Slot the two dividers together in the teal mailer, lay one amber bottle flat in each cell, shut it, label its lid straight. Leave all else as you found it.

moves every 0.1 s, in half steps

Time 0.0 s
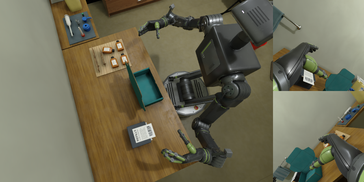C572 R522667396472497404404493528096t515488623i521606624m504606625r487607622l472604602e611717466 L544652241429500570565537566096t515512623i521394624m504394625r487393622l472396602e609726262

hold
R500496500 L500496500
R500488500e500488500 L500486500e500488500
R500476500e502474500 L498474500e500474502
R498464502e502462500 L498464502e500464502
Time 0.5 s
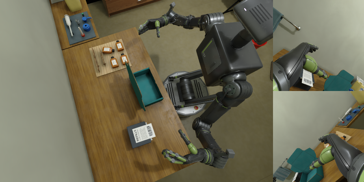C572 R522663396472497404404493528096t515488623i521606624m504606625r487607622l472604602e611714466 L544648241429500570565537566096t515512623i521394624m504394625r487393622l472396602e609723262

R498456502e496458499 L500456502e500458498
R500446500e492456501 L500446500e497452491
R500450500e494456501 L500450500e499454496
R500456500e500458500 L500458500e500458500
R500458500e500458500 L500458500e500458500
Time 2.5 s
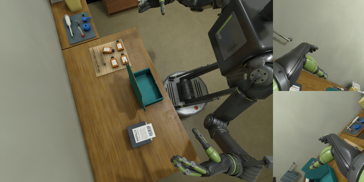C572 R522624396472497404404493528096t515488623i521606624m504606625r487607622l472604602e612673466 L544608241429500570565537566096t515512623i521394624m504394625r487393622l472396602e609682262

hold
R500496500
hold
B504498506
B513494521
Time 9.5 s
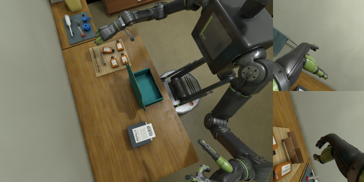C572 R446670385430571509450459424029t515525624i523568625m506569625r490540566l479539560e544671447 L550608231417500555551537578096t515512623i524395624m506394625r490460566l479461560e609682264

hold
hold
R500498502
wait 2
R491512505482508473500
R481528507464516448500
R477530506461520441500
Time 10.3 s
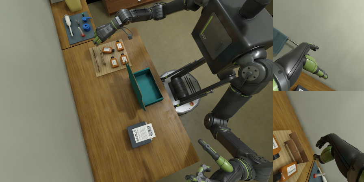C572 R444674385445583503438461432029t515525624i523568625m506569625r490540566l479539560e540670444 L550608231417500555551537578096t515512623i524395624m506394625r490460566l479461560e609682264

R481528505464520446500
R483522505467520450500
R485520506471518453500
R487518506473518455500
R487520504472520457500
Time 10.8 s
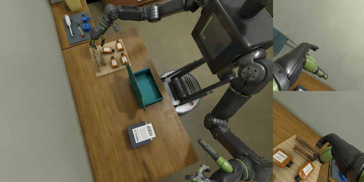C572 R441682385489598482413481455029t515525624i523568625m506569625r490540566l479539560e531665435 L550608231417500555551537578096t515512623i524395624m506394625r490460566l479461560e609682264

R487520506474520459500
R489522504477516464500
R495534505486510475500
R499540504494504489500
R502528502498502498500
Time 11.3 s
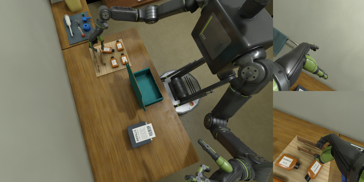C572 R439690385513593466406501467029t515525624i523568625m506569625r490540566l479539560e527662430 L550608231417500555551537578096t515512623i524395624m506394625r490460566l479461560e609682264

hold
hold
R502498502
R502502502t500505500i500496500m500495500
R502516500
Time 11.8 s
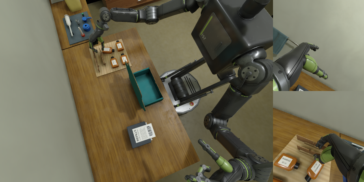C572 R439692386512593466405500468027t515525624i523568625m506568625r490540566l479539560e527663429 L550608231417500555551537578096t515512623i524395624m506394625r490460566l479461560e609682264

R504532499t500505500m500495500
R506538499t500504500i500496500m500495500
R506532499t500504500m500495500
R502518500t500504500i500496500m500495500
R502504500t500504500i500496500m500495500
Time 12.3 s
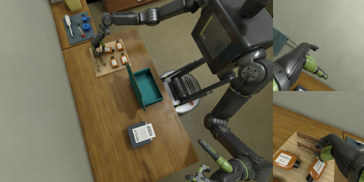C572 R440700385512593466405500468013t515533624i523562625m506560625r490540566l479539560e529665429 L550608231417500555551537578096t515512623i524395624m506394625r490460566l479461560e609682264

Rt500504500i500496500m500495500
Rt500504500i500496500m500495500
Rt500504500i500496500m500495500
Rt500504500i500496500m500495500
Rt500505500i500496500m500499500
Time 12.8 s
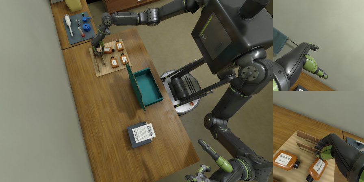C572 R440700385512593466405500468002t515537625i523556625m507554626r490540566l479539560e529665429 L550608231417500555551537578096t515512623i524395624m506394625r490460566l479461560e609682264

Rt499500500i500495500
Rt500502499i500497500m500498499
Rt500508497i499498499m499493497r500500499l500500499
Rt501515495i499496498m499491496r500500497l500500497
Rt502519493i498494497m499489495l501500497
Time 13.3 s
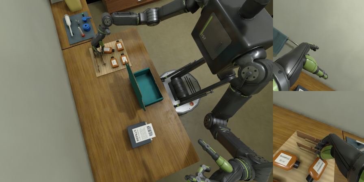C572 R440700385512593466405500468000t515539624i523553625m506553626r490540565l479539559e529665429 L550608231417500555551537578096t515512623i524395624m506394625r490460566l479461560e609682264

Rr500500497
R502498502r500500497l501501497
R502484502 L498498510500502500500t500489501i500515501m500512500
R502460502r500500497 L490496525502506498500
R504438499498500500500r500500497l500500498 L481494544505510497500t500487501i500513500m500512500
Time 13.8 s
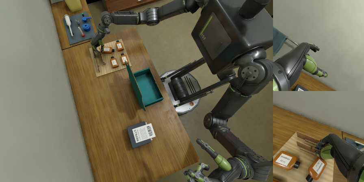C572 R440698385512593466405500467000t515540624i523553625m508553626r490540561l479540555e529664429 L549608232417500556552536577091t515507624i524403626m506400625r490460566l479461560e609682264

R509426495496500499500 L474492559507514497500t500488500i500510500m500512500
R523422485486500496500t501517494i499493497r500501497l500500498 L467492570509516495500t500487500i500512500m500512500
R539418472475500492500 L461490577511518496500t500488500i500512500m500512500
R555416460467500489500 L461490581511520496500t500488500i500511500m500512500e473500514
R564418452461500488500r499501498l500501499 L462490583509522493500t500489500i500505500m500512500e469500515
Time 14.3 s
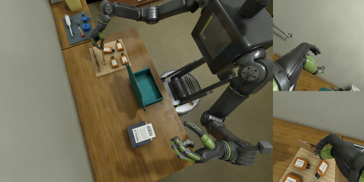C572 R448675379516586452405500468000t516540624i523554625m507552626r491541557l479540552e529664431 L539606252427498569566527570051t515487624i524423625m506420625r490460566l479461560e605683267

R567418448459500487500 L460492583509520493500t500491500i500505500m500505500
R567420448458498487500 L460492583509520493500t500498500i500504500m500505500
R567420448458498487500 L461492581511520496500t500497500i500503500
R567420448459500487500 L461492581511520496500t500494499i500504499m500505499r500499499l500499499
R567420448459500487500 L460492583509520493500t500498500i500501500m500501500r500499500l500499500
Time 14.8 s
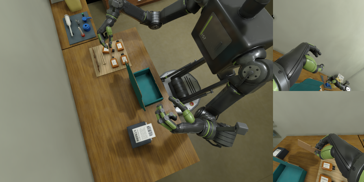C572 R466653364525560424405499469000t516540624i523554625m507552626r490542556l478541551e534671427 L528604274442494581579517558034t515478624i524429625m506429625r490460566l479461560e596683272

R569422446458500487500 L460490583509520493500e457494528
R569420446458500487500 L460492583509520495500i500499500e459494530
R567422446458500487500 L460492583509520495500i500499500e474494510
R565422446459500487500e519522458 L461492581511518494500l500501500e480492501
R570420444459500487500e516514488 L461494581511518494500e482488497
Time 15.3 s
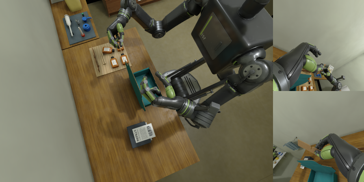C572 R484630349529523407405500470000t516540624i523554625m507552626r490542556l478541551e540679415 L516602297457489590590508543034t515478624i524429625m506429625r490459566l479460560e587681276

R567422446459498487500e514510504 L465492577509518495500e477488504
R562430451461498488500e513510494 L469494566507516495500e480486499
R553440458467500491500e509508491 L473494554507514495500e485486495
R542454466475500492500e505502497 L482498540505510497500e486492502
R527470480485500495500 L490498525502506498500e489496508
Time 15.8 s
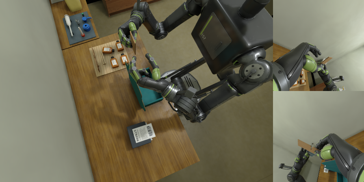C572 R499612336530490405405500470000t516540624i523554625m507552626r490542556l478541551e543681415 L508601313470484594595501530034t515478624i524429625m506429625r490459566l478461560e582678276

R513486492e500500500 Le495500505
hold
hold
hold
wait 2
L504496501
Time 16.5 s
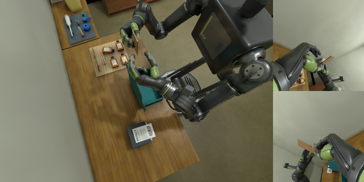C572 R501610335530488405405500470000t516540624i523554625m507552626r490542556l478541551e543681415 L508601315471483594596501529034t515478624i524429625m506429625r490459566l478461560e582677277

Rt500516494r500501499l500501499
L504496501
hold
hold
L500492524501492492500t500495500i500505500m500505500e491492494
L496488548501484484500e479482493
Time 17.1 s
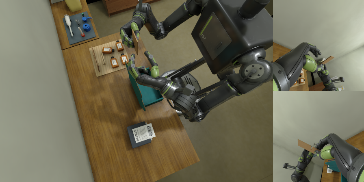C572 R501610335530488405405500470000t516540624i523554625m507552626r490543555l478542550e543681415 L508600316469484594595498532032t515477624i524429625m506430625r490459566l478461560e581677276

L493486556500488486500t500495500i500505500m500505500e475476494
L488488549501494494500t500495500i500505500m501505500e479478495
L491494529t500496500i500505500m501505500e488488496
Lt500496500i500505500m500505500
Lt500496500i500505500m500506500
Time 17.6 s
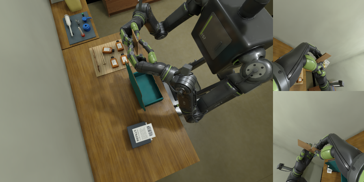C572 R501610335530488405405500470000t516540624i523554625m507552626r490543555l478542550e543681415 L505598326462485591592492537016t515469625i524438625m507438626r490459566l478461560e577673275

Lt500495500i500505500m500506500
Lt500495500i500505500m500506500
Lt500495500i500505500m500506500
Lt500495500i500506500m500506500
Lt500495500i500506500m500503500
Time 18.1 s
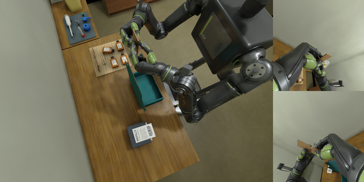C572 R501610335530488405405500470000t516540624i523554625m508552626r490543555l478542550e543681415 L505598326462485591592492537002t515463625i524445626m507446626r490459566l478461560e577673275

Lm500500499
Lt501489496i498504498m499506496r500500499l500500499
Lt502479491i497509495m499512493r500500497l501500497
Lt503472486i496513493m498515492
Rt500512496i499495498m498492496 Lt503474487r500500497l501499497
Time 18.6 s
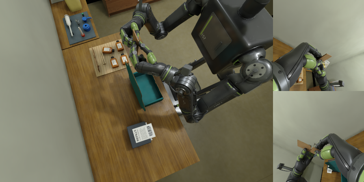C572 R501610335530488405405500470000t516540624i523554625m508552626r490543555l478542550e543681415 L505599326462485591592492537000t515460624i523448625m508447625r490459564l479461557e577673275

Rt500504499i500498500m499497499 Lt503474487i497513494m496515492r500500497l501499497
Rt500499500i500501500m500501500 Lm496515493
Rt500497500i500503500m501503500 Lr500500497l500500498
Rt500495499i500505499m501505499 Lr499500497l500500498
Rt500485499i500516500m500518499r500499504l500498504
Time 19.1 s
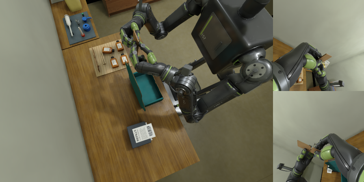C572 R501610335530488405405500470004t516536625i523556625m508555626r490543555l478542550e543681415 L505598325462485591592492537000t515460624i524448625m505448626r490459560l479460554e577673275

Rt499484499i500512500m499515499l500499503 Lt504473488m500514492r500499497l500499498
Rt499488500r500498507l501498506
Rt499497500i500502500m499502500r500499504l500499502
Rt500502500l501498503
R501498504t500503500r500500502l501499503 Lr499499499l500499499
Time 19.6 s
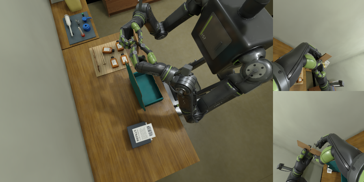C572 R501610335530488405405500470031t515523624i523568625m507569625r490541562l478539556e543681415 L505598326462485591593492537000t515460624i524448625m506448626r491459557l479459552e577673275

R497500516r500500502
R493504531r500500502
R487508542502500500500r500500502l500500501
R480512547506500503500r500500502l500500501 L504500499
R469524544515500506500 L513506482496504501500
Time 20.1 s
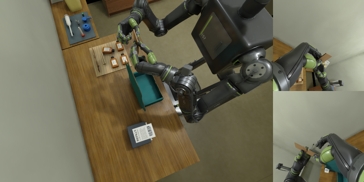C572 R497612344530490405405500470029t515525624i523568625m506569625r490540565l479539559e544680422 L505599325462485591593492537000t515460624i524448625m506448626r490458556l478458551e577673275

R457538540523502510500 L524516465491508505500
R450548536529502511500 L532534467480514511500
R446552536530502513500 L538550480469522517500
R446550536532502513500 L540556488463526518500
R446552536532502513500 L542558489460528520500
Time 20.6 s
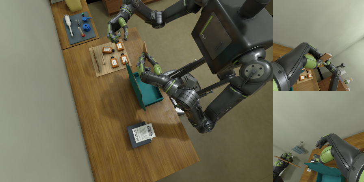C572 R483627354528517406404497471029t515525624i523568625m506569625r490540566l479539559e540674434 L514610320477503597597509522000t515460624i524448625m506448626r490458556l478458551e591673261

R446552536532502513500 L544558489460528522500e544496467
R446554534533504511500 L544558491462528522500
R446552534533504511500 L544558493460530522500
R446552534530502513500 L544558493460530522500
R446552534530502513500 L542556493460528522500
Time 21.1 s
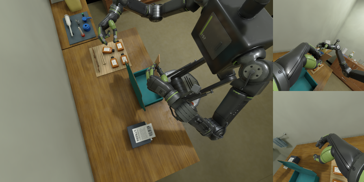C572 R467643363523547415404494471029t515525624i523568625m506569625r490540566l479539559e535667440 L526627317499537593595530489000t515460624i524448625m506448626r490458556l478458551e601672254

R446552534532504513500 L538554492460528520500
R446552534532504513500 L532550491458528520500
R446552532532504513500 L526546492458528522500
R446554532532504513500 L520540491460528522500
R446554534532502513500 L514536490460528520500
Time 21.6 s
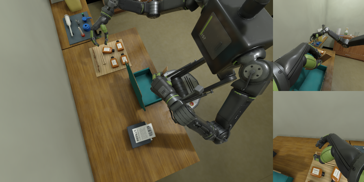C572 R451659373513572432405490471029t515525624i523568625m506569625r490540566l479539559e531661440 L534643314510570571581536453000t515460624i524448625m506448626r490458556l478458551e602668250

R448552532530502513500 L508534489458526520500
R446552532532504513500 L504532486458526522500
R446554532532504513500 L502530486458528522500
R448554532532502513500 L502528488460528520500
R449554530530502513500 L502530488460526520500
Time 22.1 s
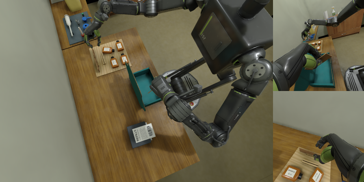C572 R436675382503590456406488469029t515525624i523568625m506569625r490540566l479539559e526656437 L534653309509593536559524423000t515460624i524448625m506448626r490458556l478458551e595661248

R451554529528504513500 L502530488460526520500
R460552524524504512500 L504530488460524520500
R471546518519502509500 L504528488465522519500
R487538508 L504520490473518514500
R496530501504500503500 L503512494482514511500
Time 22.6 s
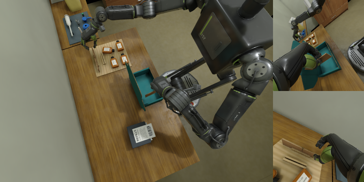C572 R426689388494596474406486468029t515525624i523568625m506569625r490540566l479539559e523655431 L534661305497600502539503408000t515460624i524448625m506448626r490458556l478458551e592657247

R502518500 L504506499489508506500
L502502498
hold
L502498500
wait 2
R502496498
R505496497
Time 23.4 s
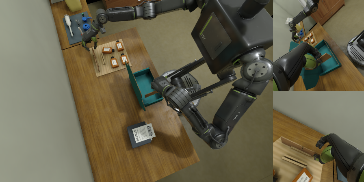C572 R425692389494596475406485468029t515525624i523568625m506569625r490540566l479539559e523655431 L534662305494600498535500406000t515460624i524448625m506448626r490458556l478458551e591657247

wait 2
R502496500
hold
R502506500t500504500i500496500m500495500
R504524501
R504534499t500504500m500495500
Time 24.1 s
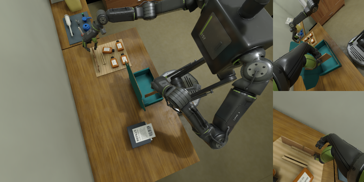C572 R426694388494597475406485468023t515527624i523566625m506565625r490540566l479539559e524656431 L534662305494600498535500406000t515460624i524448625m506448626r490458556l478458551e591657247

R504532499t500504500i500496500m500495500
R504522499i500496500m500495500
R502510498t500503500i500496500m500495500
Rt500503500i500496500m500495500
Rt500504500i500496500m500495500
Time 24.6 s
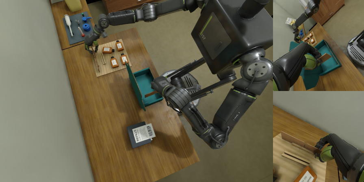C572 R426700388494596475406485468012t515532624i523560625m506558626r490540566l479539559e524658429 L534662305494600498535500406000t515460624i524448625m506448626r490458556l478458551e591657247

Ri500496500m500495500
Rt500504500i500496500m500494500
Rt500504500i500496500
Rt500504500i500496500m500499499
Rt500504500i500495500m500500499
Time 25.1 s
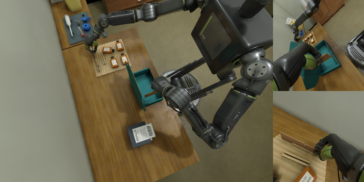C572 R426700388494596474406485468002t515537624i524554625m507553626r490540566l479539559e524658429 L534662305494600498535500406000t515460624i524448625m506448626r490458556l478458551e591657247

Rt500501500i500499500m500497499
Rt500506498i499498499m499493498r500500499l500501499 Lt503472487i497512495r500499499
Rt501512495i498495497m499491496r500500497l501500498
Rt502516494i498493497m499490495l501500497
Rr500500497l501500497
